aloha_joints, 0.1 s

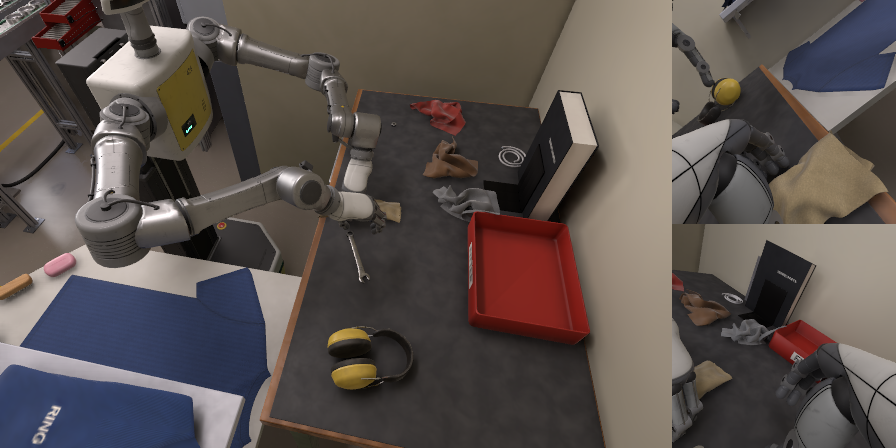R joints 77 79 -77 113 73 -41 49, 696 -282 1070, 6 20 -98, 96 26 11, 50, tips 13 18 134, 25 83 136, 7 84 136, -11 84 131. L joints 73 23 -62 84 88 -63 -21, 644 -122 947, 0 0 -100, 1 100 0, 74, tips 11 -5 134, 25 -95 135, 7 -95 135, -12 -94 132. Torso joints 718. Base. Camera 775 -879 1820, -14 61 -78, 98 22 -1
[1.283, 0.396, -1.073, 1.469, 1.529, -1.094, -0.372, 0.72, 0.011, -0.005, 0.134, 0.025, -0.095, 0.135, 0.007, -0.095, 0.135, -0.012, -0.094, 0.132, 1.352, 1.385, -1.346, 1.965, 1.266, -0.714, 0.859, 0.48, 0.013, 0.018, 0.134, 0.025, 0.083, 0.136, 0.007, 0.084, 0.136, -0.011, 0.084, 0.131, 0.718, 0.000, 0.000, 0.000]

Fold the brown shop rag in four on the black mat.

[1.283, 0.396, -1.073, 1.469, 1.529, -1.094, -0.373, 0.72, 0.011, -0.006, 0.133, 0.025, -0.096, 0.135, 0.006, -0.096, 0.135, -0.011, -0.097, 0.132, 1.351, 1.385, -1.346, 1.965, 1.266, -0.714, 0.859, 0.48, 0.013, 0.018, 0.134, 0.025, 0.083, 0.136, 0.007, 0.084, 0.136, -0.011, 0.084, 0.131, 0.718, 0.000, 0.000, 0.000]
